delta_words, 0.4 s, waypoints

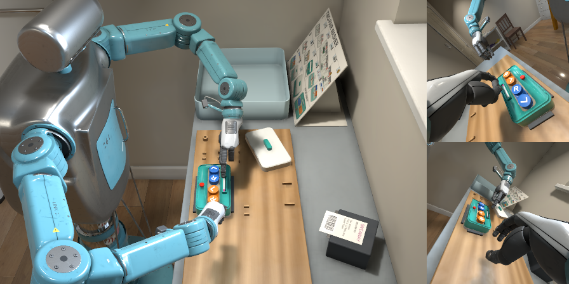R -50 937 680, 1 97 25, 46 -22 86, 33, tips 15 23 125, 24 71 125, 6 71 125. L -6 953 937, -6 99 -10, -1 10 100, 0, tips 33 -78 95, 29 -110 121, 5 -40 64. Base. Camera 1067, -3 68 73, 100 5 0

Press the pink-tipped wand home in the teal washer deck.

R away 1 tipaway 0 open 1t500500500i500500500m500500500 L right 1 down 45 tipnear 16 tipleft 8i500500501m500500500 B500500500
